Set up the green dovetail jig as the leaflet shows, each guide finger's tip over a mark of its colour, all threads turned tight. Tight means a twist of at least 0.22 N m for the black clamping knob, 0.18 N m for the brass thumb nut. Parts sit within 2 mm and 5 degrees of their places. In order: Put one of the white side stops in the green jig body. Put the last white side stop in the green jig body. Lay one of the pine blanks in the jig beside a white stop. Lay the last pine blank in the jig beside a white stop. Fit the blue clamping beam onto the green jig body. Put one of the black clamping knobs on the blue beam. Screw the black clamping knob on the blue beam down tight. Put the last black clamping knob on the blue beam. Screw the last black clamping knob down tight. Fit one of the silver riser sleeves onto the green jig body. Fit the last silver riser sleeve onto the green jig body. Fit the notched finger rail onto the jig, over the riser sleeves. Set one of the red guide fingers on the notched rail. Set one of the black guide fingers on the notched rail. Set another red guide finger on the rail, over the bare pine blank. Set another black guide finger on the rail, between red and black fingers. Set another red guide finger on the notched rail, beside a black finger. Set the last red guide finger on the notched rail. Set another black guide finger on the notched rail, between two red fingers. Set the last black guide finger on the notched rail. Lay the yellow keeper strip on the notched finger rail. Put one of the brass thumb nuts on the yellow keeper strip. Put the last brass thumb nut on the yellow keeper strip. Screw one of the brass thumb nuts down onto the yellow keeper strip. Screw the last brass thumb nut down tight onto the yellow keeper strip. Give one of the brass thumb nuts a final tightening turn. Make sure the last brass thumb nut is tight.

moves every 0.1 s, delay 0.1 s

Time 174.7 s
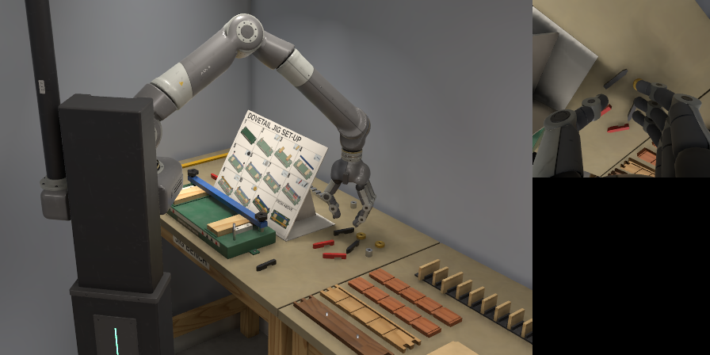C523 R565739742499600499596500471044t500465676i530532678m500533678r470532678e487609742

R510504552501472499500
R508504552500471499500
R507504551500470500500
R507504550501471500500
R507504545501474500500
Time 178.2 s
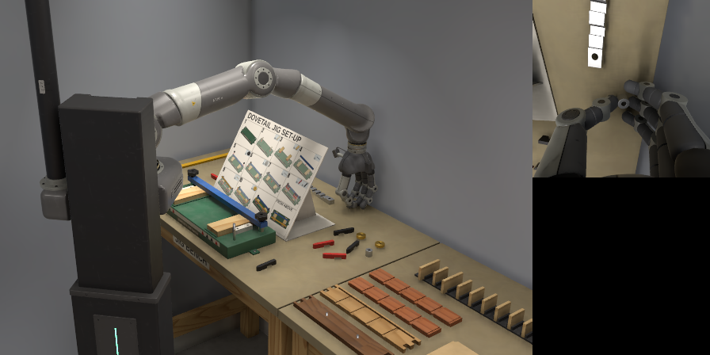C523 R574753791500600500581500559015t500484674i530512676m500522679r470512676e494641751

R500492500t500506498m500488496
R499491499t500505499i500500501m500490497
R499491500t500504499i500501501m500491498r500501501
R500492500t500504499
R500493500t500503499
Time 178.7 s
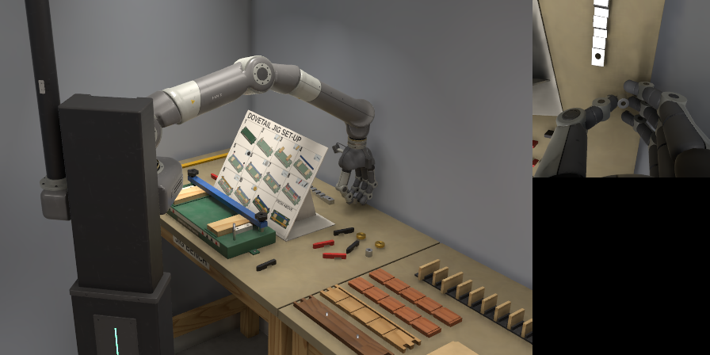C523 R574748791500600500581500559015t500483675i530512676m500521679r470512676e494638751

R500495500t500502500i500502501m500492498r500501501
Rt500501500m500493498r500502501
R500499500t500501500i500503501m500494498
Rt500500499r500502500
Rm500495498
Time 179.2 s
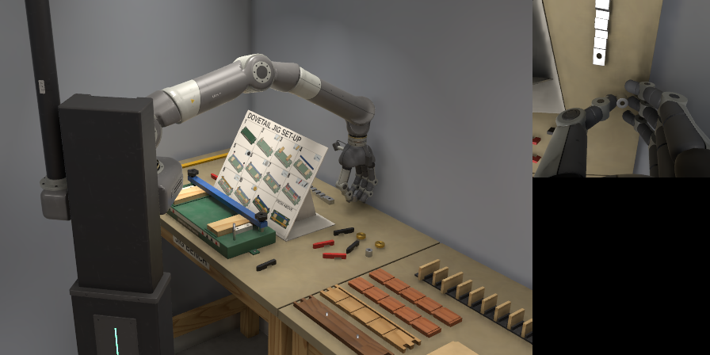C523 R574747791500600500581500559016t500481676i530515677m500520679r470514677e493636750

Rt500501500m500496499
R497494501500502500500m500495498
R491483503500505500500t500505499i500499500m500494498r500499500
R484471505500510500500t500506498
R477463507500514500500t500505498m500495499
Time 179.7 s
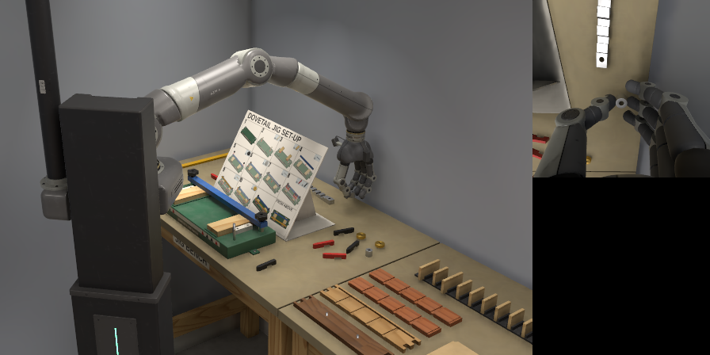C523 R571742791500600500584500555016t500480676i530515677m500519678r470515677e492633751

R473459508500517500500t500504499e471461510
R471458508500518500500t500502499i500501500m500496499r500501500
R470457509500519501500
R470457509500519501500t500501500
R471457508500519501500
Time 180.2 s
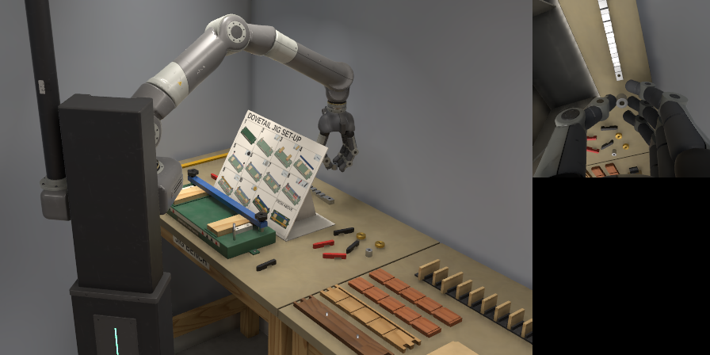C523 R556718796501600502597499523017t500480676i530515677m500520679r470515677e476611755

R471457509500519501500t500502499m500495498
R470457509500519501500
R471457509499518501500
R471457508499518501500t500503499
R470458509500518501500t500505499i500499500m500495499r500499500
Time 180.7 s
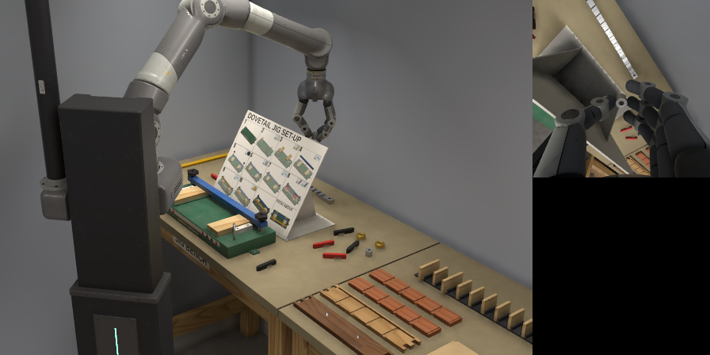C523 R539694801501600502599499487016t500479676i530516677m500519678r470515677e459595754

R466462507500512501500t500506498m500494498
R459469505500502501500
R453481502500489501500t500504499m500495498
R450493498500477500500t500502499
R449501496499469499500i500501500r500501500
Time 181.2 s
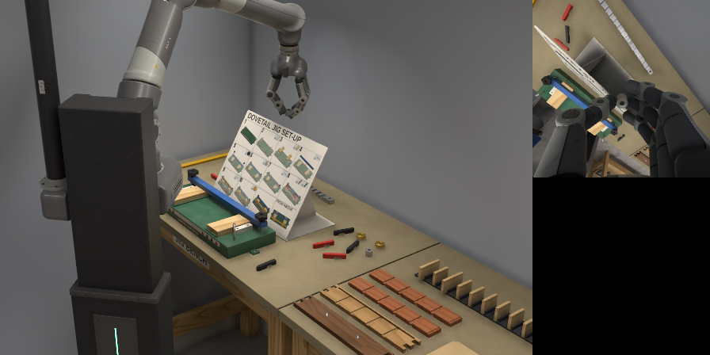C523 R517679803500600504599500486016t500481676i530515677m500520679r470514677e442581747

R448505496499466499500
R448506496500465500500
R449507495500465500500t500504499m500494498r500499500
R450510494500468499500t500505499i500499500
R450515495500471499500m500493498
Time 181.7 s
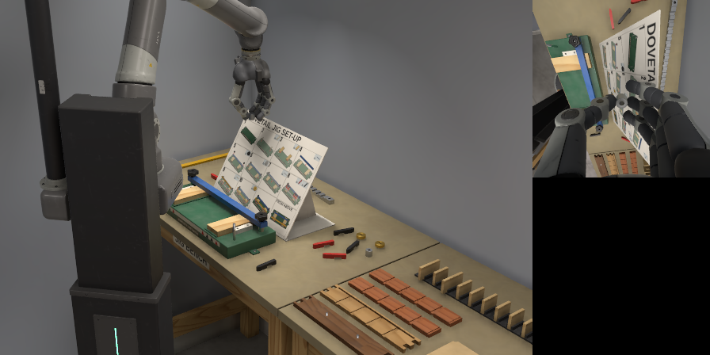C523 R488682800501600504587497549016t500480676i530516677m500520678r470515677e431570732

R452520496499476500500
R455524497499480500500t500504499m500495499
R456528497500483500500t500502499r500501500
R457529496501485500500i500501500
R457529496501485500500t500501499m500495498
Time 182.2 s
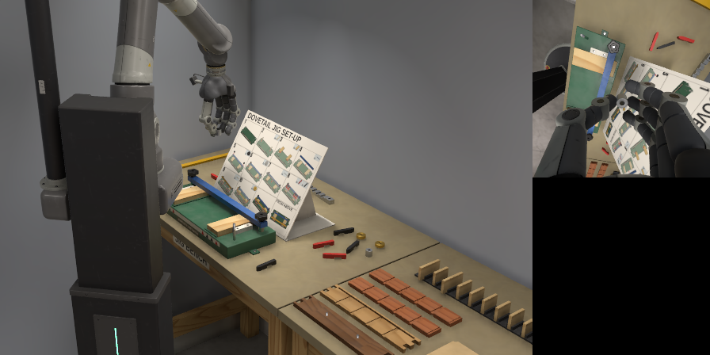C523 R462695798500600504559496581016t500480676i530515677m500520679r470515677e425566726

R457529496500485500500m500496499
R457530496500485500500
R457530496500485499500t500504499m500495498
R459529496500486499500t500505499i500499500m500494498r500499500
R462527496501486500500
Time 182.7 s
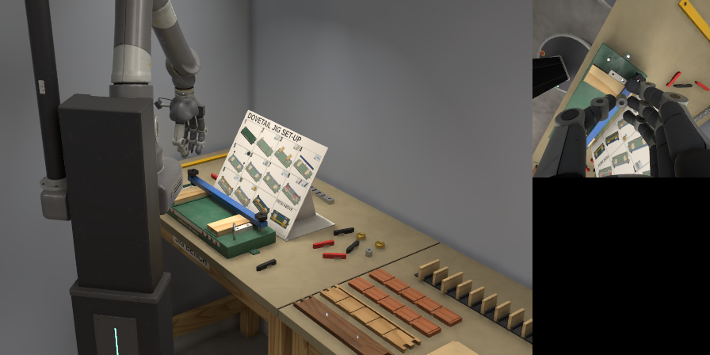C523 R438712795501600504533496594016t500480676i530516677m500519679r470515677e420568729

R468524497501488500500
R475522498500491500500t500504499m500495499
R482518498500494500500t500503499i500501500r500501500
R490514499500497501500t500502499m500496498
R496511499500498501500t500501499m500496498
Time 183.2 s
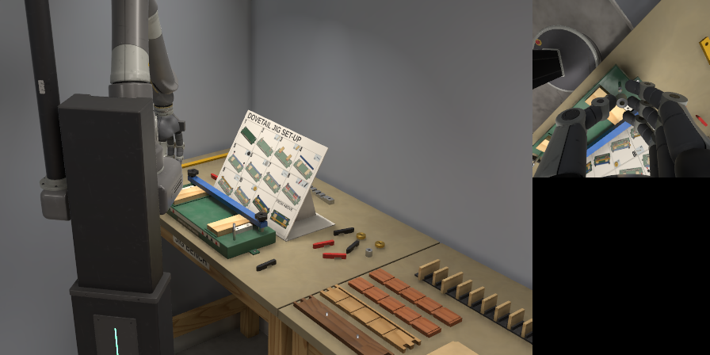C523 R424724794501600505516495599016t500480676i530515677m500520679r470515677e415572737

R499509500m500496499
R500507500
Rt500505499i500499500m500494498r500499500
hold
hold
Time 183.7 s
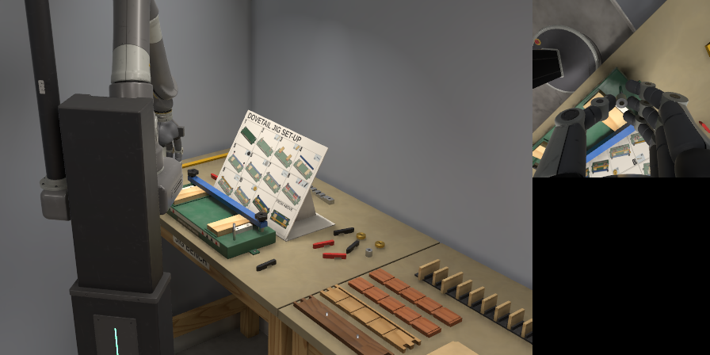C523 R423728794500600505514495599016t500480676i530515677m500519679r470515677e416574741

hold
R500501500t500503499m500495498e495501501
R500502500t500502499i500501500r500501500e495502502
R500503500t500501500m500496499e498502503
R501504501e500502504
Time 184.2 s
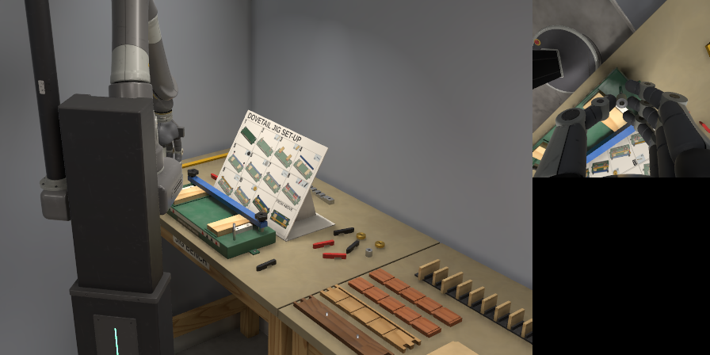C523 R423729794500600505515495599016t500480676i530515677m500520678r470515677e415574741

R501508500e501504506
R500511499t500502499e501506509
R499511500e501506509
R500510500i500501500m500497499e501505508
R500506500e501503505
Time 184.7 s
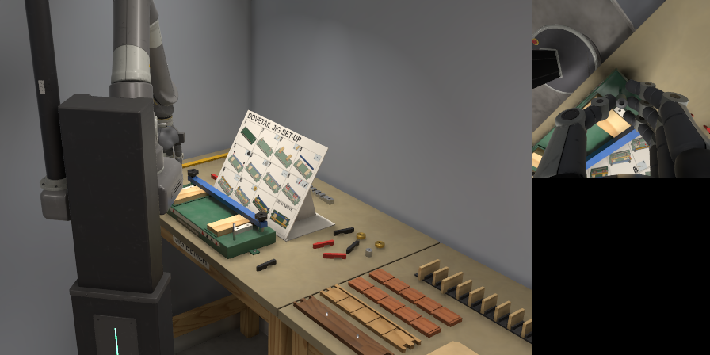C523 R423734794500600505514495599017t500479676i530516677m500520679r470515677e415577745

R500502500m500495498e500501501
Rt500503499i500499500
Rt500504499r500499500
Rt500505498
R500505500i500499500
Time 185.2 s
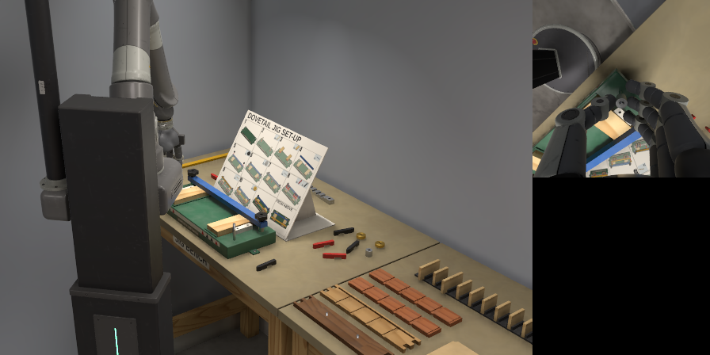C523 R423735794500600505514495599016t500480676i530516677m500519678r470515677e415578746

R500511500t500504499
R500515500t500503499m500495499
R500515500
R500513500500500501500
R500509501t500502499i500501500r500501500
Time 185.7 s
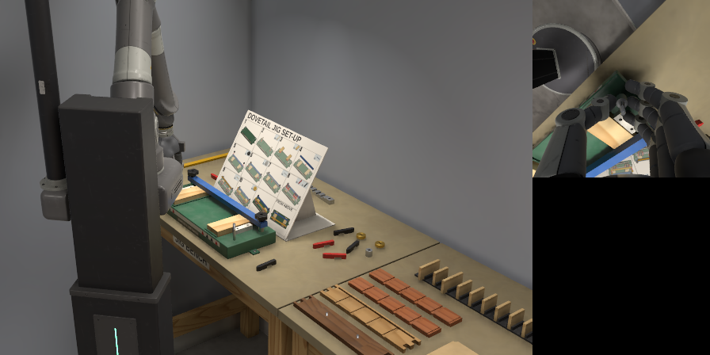C523 R423741794500600504514496599016t500480676i530515677m500520679r470514677e416581751

R500505500
Rt500503499m500496499
Rt500504499i500499500m500495499r500499500
Rt500506499m500494498
R500502501500500500500t500505499m500495499
Rt500501500m500498500
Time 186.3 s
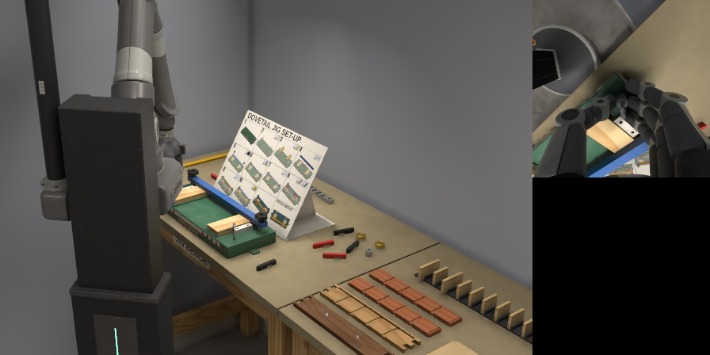C523 R423743794499600504515496599016t500481675i530515677m500520679r470514677e417583753

Rt500499500i500502500m500501500r500502500
Rt500497500i500504500m500502500r500504500
Rt500496500i500505500m500503500r500505500
Rt500494500i500505500m500505500r500505500
Rt500492501i500506501m500505500r500507501
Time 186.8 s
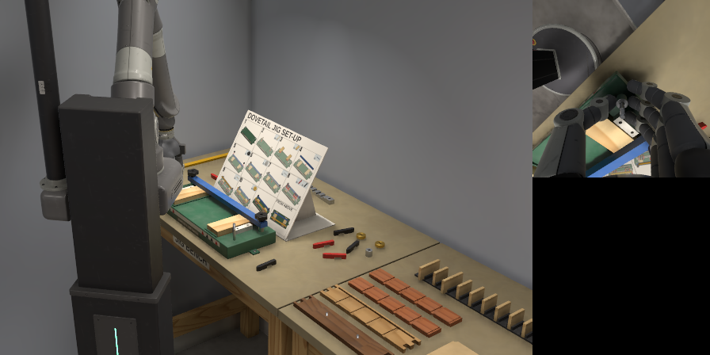C523 R423743794499600504515496599019t500479675i530519677m500522679r470518677e417583753

Rt500491501i500505500m500505499
Rt500491502
Rt500491502i500502500m500500499r500502500
R499500498t500491502m500499500
R499494498
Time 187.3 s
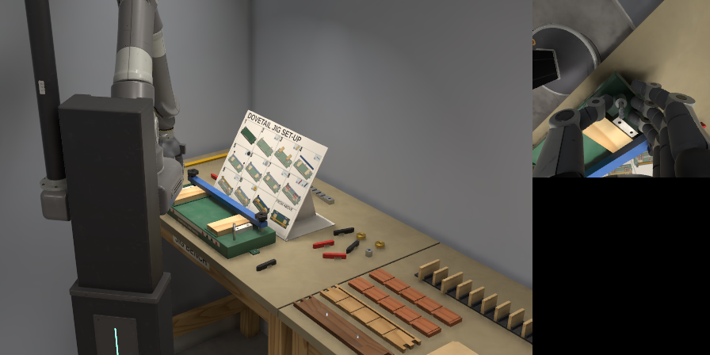C523 R423743794499600504515496599030t500473675i530524678m500527678r470524678e417583753

R500485499t500494502m500499500
R500477500t500502500
R500473500t500505499
R500475500t500505499
R500480500
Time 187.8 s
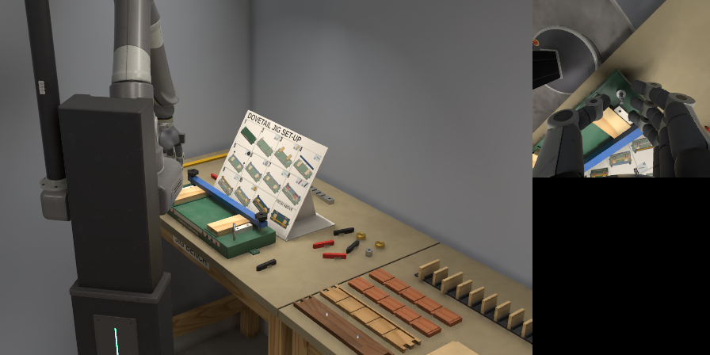C523 R423732794499600505515496599032t500470676i530524678m500526678r470525678e415577746

R501489500t500502500
hold
hold
B500500499
B498500494
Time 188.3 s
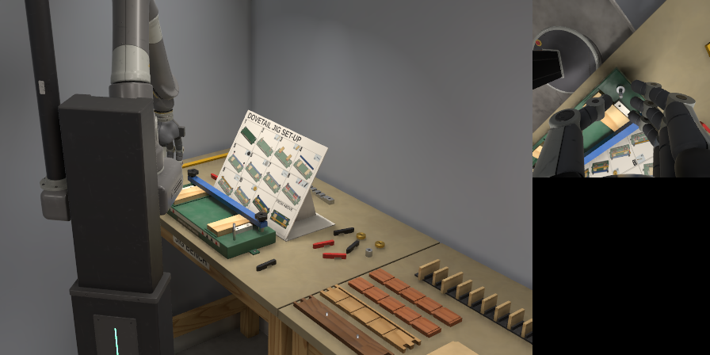C523 R423728794499600504515496599030t500473676i530524678m500526678r470525678e415574741

B496500483
B493500470
B490500459
R501500500 B487501449
R501500499 B485501440
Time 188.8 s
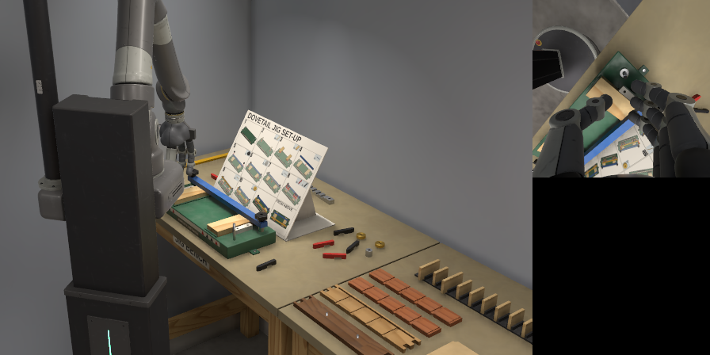C523 R435728789500600504525496597030t500473676i530524678m500526678r470525678e420574738

B484501434
B483501429
B482501427
B481501426
B482501426
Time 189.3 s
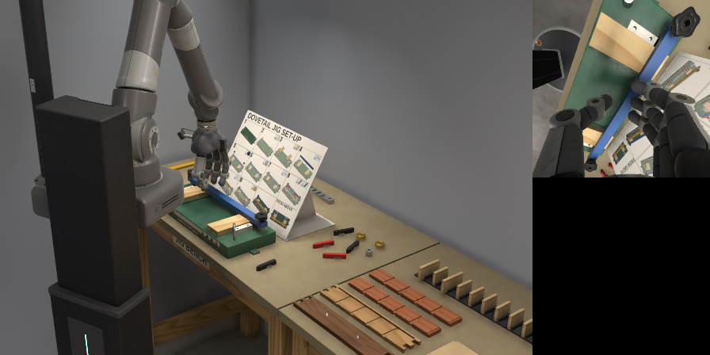C523 R462728771501600504550496587030t500473676i530524678m500526678r470525678e433574727

B483501429
B484501435
B485501441
B488501450
B490501461
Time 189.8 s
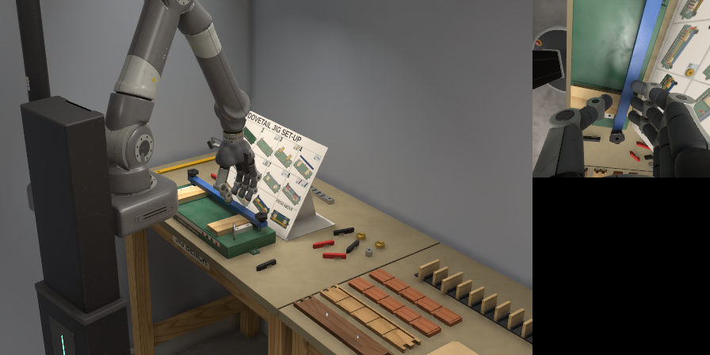C523 R482728748502600504570496571030t500473676i530524678m500526678r470525678e444574711

B493501472
B496500484
R499500501
hold
hold
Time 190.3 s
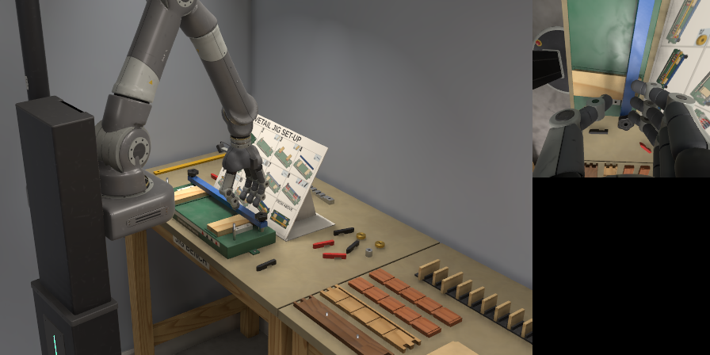C523 R486728740502600504575496566030t500473676i530524678m500526678r470525678e446574705

hold
R508495495500504500500t500499500i500502500m500501500r500502500
R517490490500508500500
R526491485500512501500
R533494480500515501500t500499500
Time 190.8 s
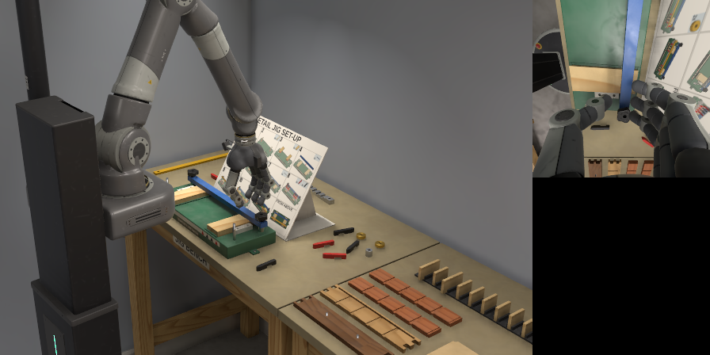C523 R491725738502600503580496559031t500472676i530526678m500526678r470526678e446573704

R537497479500517501500
R537497479500518501500
R537497479500518501500
R538497480499517500500
R540498482499517500500
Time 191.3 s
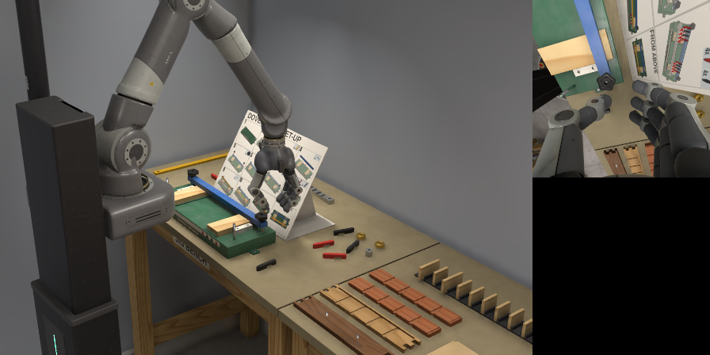C523 R512724726501600503596498530032t500471676i530526678m500527678r470526678e454576702

R540500485500518500500
R540500486500518500500
R540500487500518500500
R540501488500518500500
R541504489499517500500
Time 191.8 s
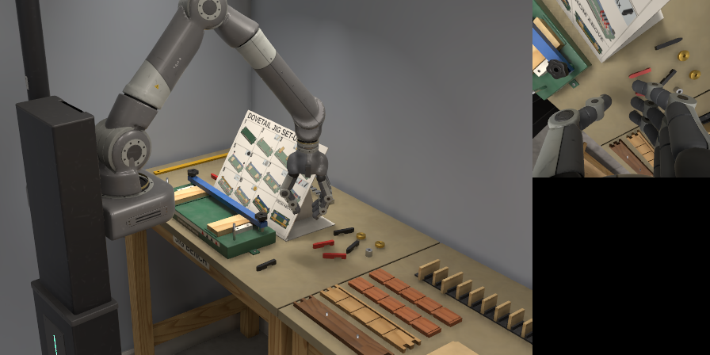C523 R534723718501600502600500495032t500471676i530526678m500527678r470526678e465583704

R542509491499517500500
R542514493500518500500
R543519495500518500500
R543522496500517499500
R542524497500517499500
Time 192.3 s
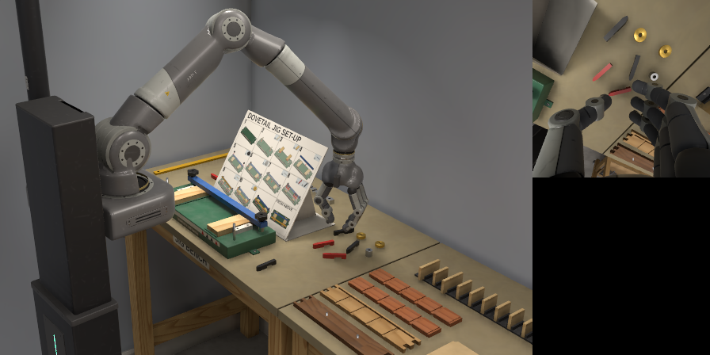C523 R558731714499600501592501461032t500471676i530526678m500527678r470526678e480598708

R539523497500516499500
R533522497500513499500
R526520498500510499500
R516517499500507499500
R507514500
